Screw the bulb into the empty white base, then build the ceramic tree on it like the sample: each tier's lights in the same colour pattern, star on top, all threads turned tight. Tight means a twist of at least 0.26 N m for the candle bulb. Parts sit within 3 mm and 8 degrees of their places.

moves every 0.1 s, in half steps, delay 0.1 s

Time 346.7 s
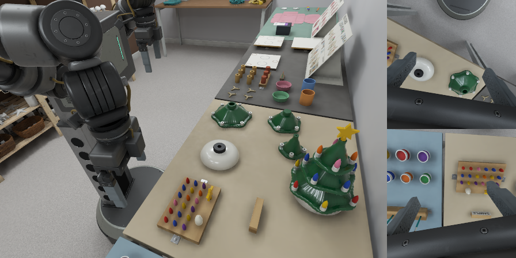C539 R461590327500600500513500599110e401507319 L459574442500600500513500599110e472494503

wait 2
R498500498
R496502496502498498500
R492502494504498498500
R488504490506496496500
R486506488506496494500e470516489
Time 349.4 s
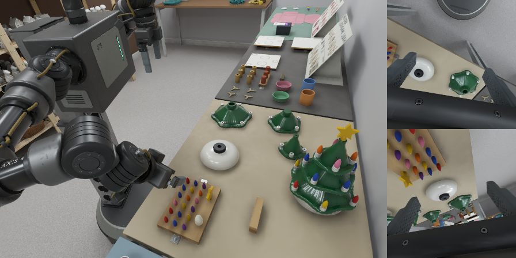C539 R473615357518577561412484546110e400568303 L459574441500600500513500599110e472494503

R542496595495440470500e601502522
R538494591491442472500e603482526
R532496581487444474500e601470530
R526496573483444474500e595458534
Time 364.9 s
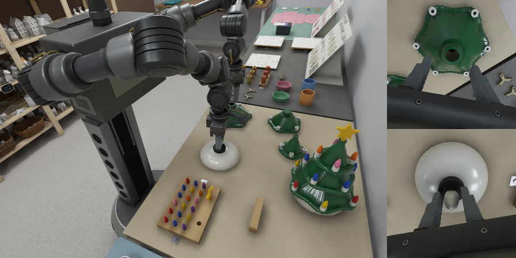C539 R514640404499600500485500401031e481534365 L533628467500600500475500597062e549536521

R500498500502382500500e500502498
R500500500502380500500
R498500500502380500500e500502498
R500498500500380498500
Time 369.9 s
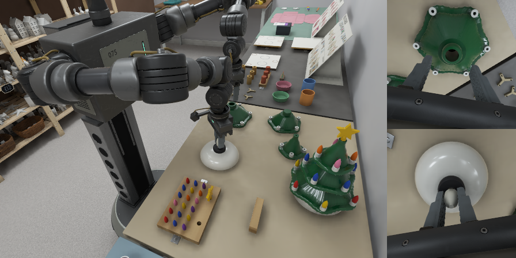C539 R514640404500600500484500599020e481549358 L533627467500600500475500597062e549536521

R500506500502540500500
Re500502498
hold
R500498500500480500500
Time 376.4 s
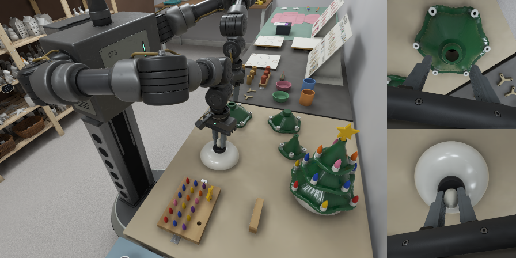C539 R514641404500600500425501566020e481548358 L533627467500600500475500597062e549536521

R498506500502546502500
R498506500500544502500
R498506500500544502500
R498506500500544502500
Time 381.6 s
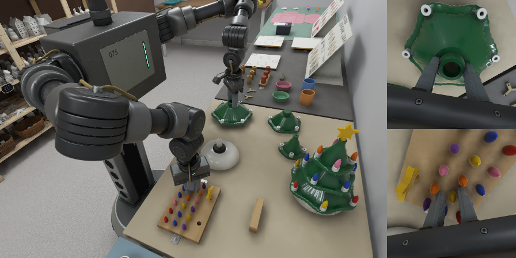C539 R488651361500600500405500470021e457546321 L533636466500600500474500597041e551542519

L472422415500492500500
L470436405500490500500e488444408
L468448399500490500500e484452398
L468454397500490500500e480460396
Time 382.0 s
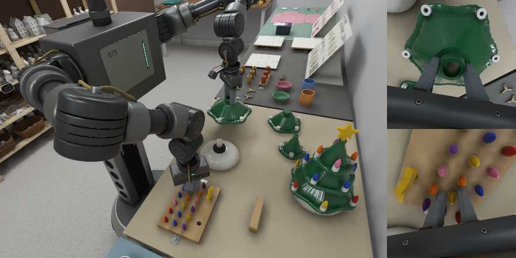C539 R488651360500600500405500470021e457546321 L528622449500600501468499595041e549531504

L466460393498490500500e476470399
L466464393498490498500e472474401
L466470393498490498500e466480399
L466478393500490500500e462488399
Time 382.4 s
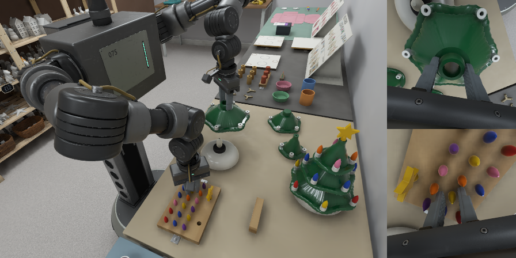C539 R488651361500600500405500470021e457546321 L521614427500600501461499592041e544524482

L466488395500488500500e460496403
L470498405498490500500e462504413
L478508430498494500500
L487516460498496500500
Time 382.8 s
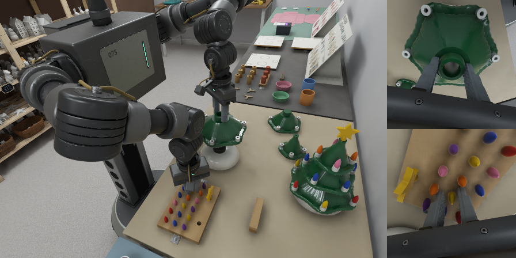C539 R488651360500600500405500470021e457546321 L514613407500600501455499589041e536523462

L496514486
hold
hold
hold
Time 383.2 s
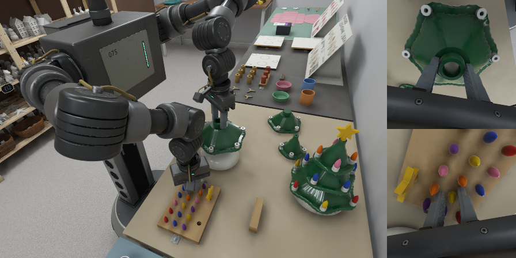C539 R488651361500600500405500470021e457546321 L513615403500600500453500588041e535525457

hold
hold
L500504502
L500516504
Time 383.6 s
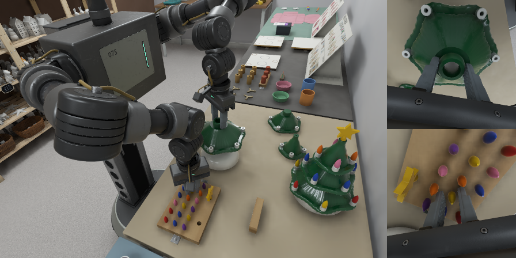C539 R488651360500600500405500470021e457546321 L513615403500600500453500589041e535525457

L500532504
L500542502
L498544500
L498542500
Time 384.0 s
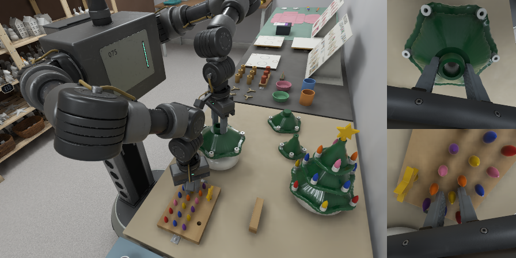C539 R488651360500600500405500470021e457546321 L514622404500600500453500589041e536529456

L498534500
L500528500
L500520502
L500514502
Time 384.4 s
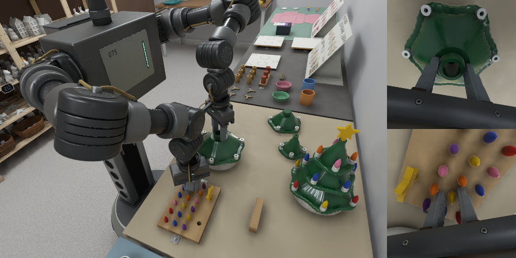C539 R488651360500600500405500470021e457546321 L514630404500600500453500588041e537535454

hold
L498500500
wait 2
R500500500500500500487 L500502500500500500521
hold
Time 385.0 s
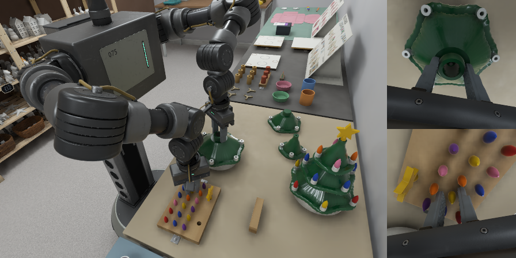C539 R488651361500600500405500470021e457546321 L513631404500600500453500589041e537536454

hold
hold
hold
hold
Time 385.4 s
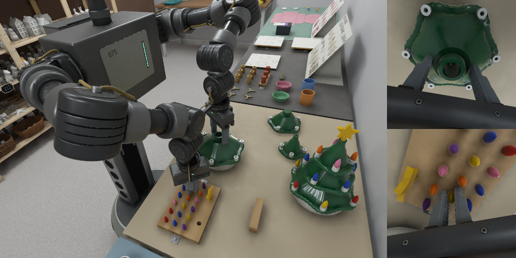C539 R488651360500600500405500470011e457546321 L513631404500600500453500589062e537537454

R500488500 L500490502
R500470500 L502472502
R508446512500510500500e496456506 L520462512500496500500
R523426530500526500500e509446524 L551466531500488500500
R539424551500544500500e523448540 L579476546500482500500
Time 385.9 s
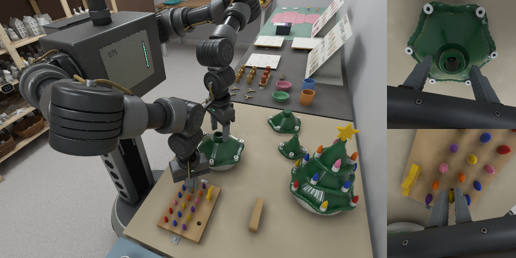C539 R488645361500600500404500472011e456542322 L515627405500600500453500588062e538534456

R554436573500558500500e541462557 L593486554500480500500
R560458581500564500500e551482565 L597492556500480500497
R558476577500564500500e551496565 L593494554500480500500
R543494561500554500500 L591494552502480500500
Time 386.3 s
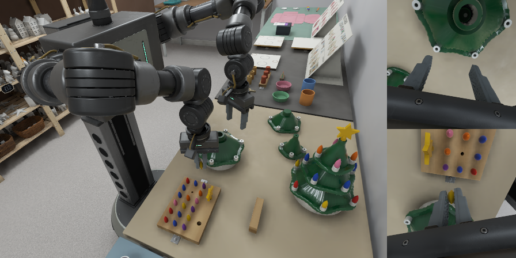C539 R498632374500600500400500509011e463534332 L532623415500600500442500581060e544531470

R529504541500536500500 L591496552502480498500
R516508522500520500500 L593498552500480498497
L593500554500480500500
L593502554500480500500
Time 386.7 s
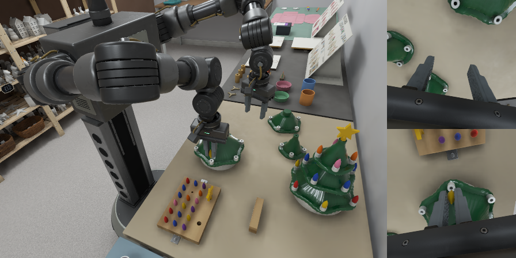C539 R505632384500600500407500537011e470536341 L554623427500600500429500571056e548533485

L591502552500480498500e507502534
L593504554500478498500
L591504552500480498500
L589510552500480500500
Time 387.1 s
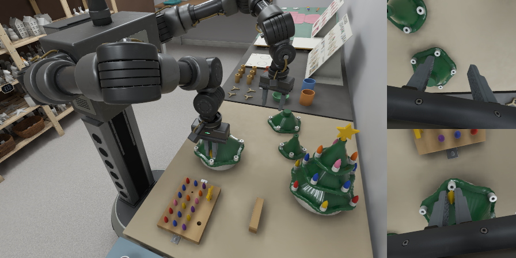C539 R505632383500600500407500537011e470536341 L570623437500600500421500561056e549533490

L583512546500482500500
L567516539500486498500
L545516525500490498500
L522512514
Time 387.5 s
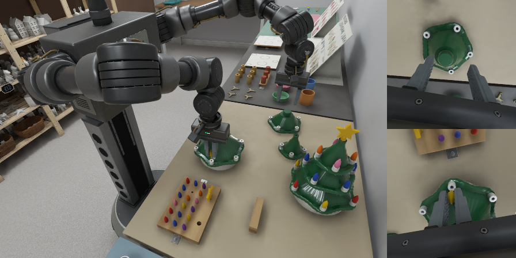C539 R505632383500600500407500537011e470536341 L587626446500600500414500551056e550537492

L508506504
hold
hold
hold
